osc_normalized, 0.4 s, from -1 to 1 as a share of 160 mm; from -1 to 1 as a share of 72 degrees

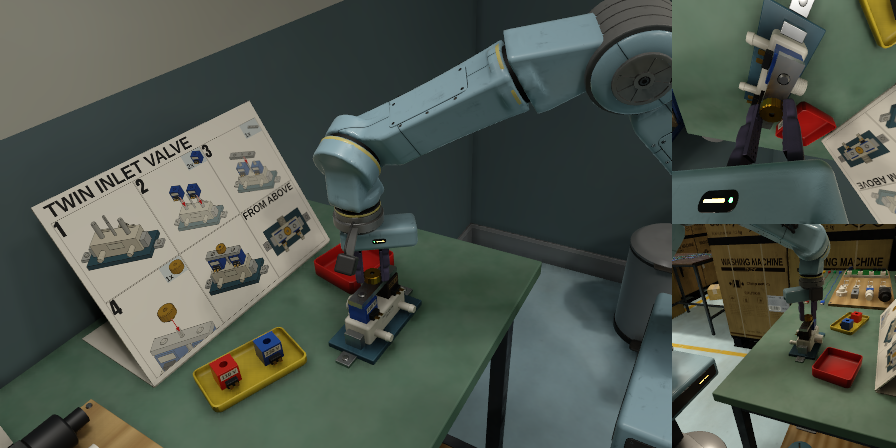R 537 277 103, 0 0 -100, 82 57 0, 24. Base. Camera 160 803 603, 53 -66 -53, -82 -57 -11

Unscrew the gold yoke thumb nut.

[-0.061, 0.032, 0.001, 0.000, -0.001, 0.711, 0.56, 0.000, 0.000, 0.000]
